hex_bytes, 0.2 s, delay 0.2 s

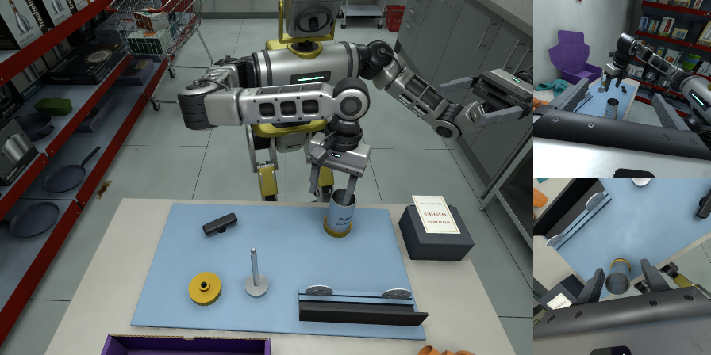R 127 483 431, -6 99 -16, -89 2 45, 64. L 386 328 526, -96 7 -26, -26 3 97, 110. Base. Camera 660, -1 71 70, 100 2 0

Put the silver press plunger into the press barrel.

9E89398C78109CF7B2960800800800800800800000800800800
